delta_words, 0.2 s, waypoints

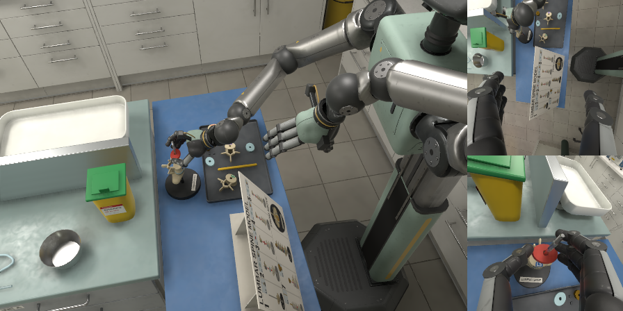R -247 1061 839, -80 59 15, -6 -32 95, 34, tips 0 -28 145, 23 25 147, 0 23 146, -23 28 147. L 121 733 586, -28 93 23, 96 25 13, 126, tips 0 76 145, 23 -74 147, 0 -74 147, -23 -74 147. Base. Camera 1274, -3 79 61, 100 4 0

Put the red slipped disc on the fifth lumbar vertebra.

R right 2 down 44 tipaway 0 close 2t500501500i500499500m500500500r500497500 L right 0 B500500500
